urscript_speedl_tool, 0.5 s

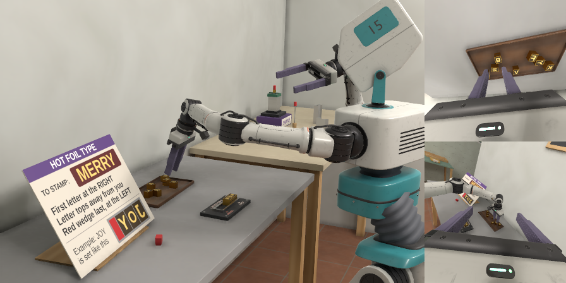R 275 246 1945, -93 22 -29, -35 -26 90, 128. L -146 573 1926, -30 93 21, -44 6 -90, 39. Base. Camera 644, 0 23 97, 100 -1 0

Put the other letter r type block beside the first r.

speedl(in_tool([0.000, 0.000, 0.000, 0.00, 0.00, 0.00]), a=5) # right
rq_move(0) # right
speedl(in_tool([-0.012, -0.004, 0.017, 0.00, 0.00, 0.10]), a=5) # left
rq_move(177) # left
set_base([0.000, 0.000, 0.000])
